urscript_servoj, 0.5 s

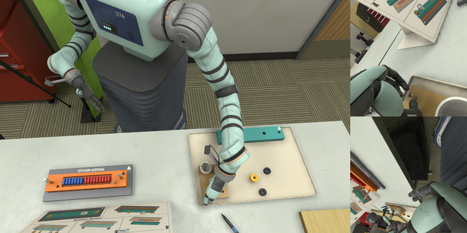R joints -9 18 -21 134 -138 75 -52, 307 -18 133, 43 87 24, -21 36 -91, 81, tips 13 -10 103, 18 89 104, 3 90 105. L joints -6 29 32 108 69 -85 9, 367 502 23, 0 0 -100, -100 -6 0, 11, tips 15 -23 90, 14 -57 92, 5 -36 62. Torso joints 219. Base. Camera 550 440 792, -45 -21 -87, -47 88 3
servoj([-0.1524, 0.3101, -0.3647, 2.3418, -2.4029, 1.3076, -0.9104]) # right
rq_move(0) # right
set_thumb([0.013, -0.010, 0.103]) # right
set_index([0.018, 0.089, 0.104]) # right
set_middle([0.003, 0.090, 0.105]) # right
servoj([-0.0977, 0.5023, 0.5592, 1.8826, 1.1966, -1.4920, 0.1525]) # left
rq_move(219) # left
set_thumb([0.015, -0.023, 0.090]) # left
set_index([0.014, -0.057, 0.092]) # left
set_middle([0.005, -0.036, 0.062]) # left
set_torso([0.219])
set_base([0.000, 0.000, 0.0000])

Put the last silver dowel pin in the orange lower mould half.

servoj([-0.0966, 0.4924, 0.5536, 1.8665, 1.1821, -1.4715, 0.1321]) # left
rq_move(231) # left
set_thumb([0.015, -0.026, 0.090]) # left
set_index([0.015, -0.053, 0.092]) # left
set_middle([0.005, -0.036, 0.061]) # left
set_base([0.000, 0.000, -0.0002])
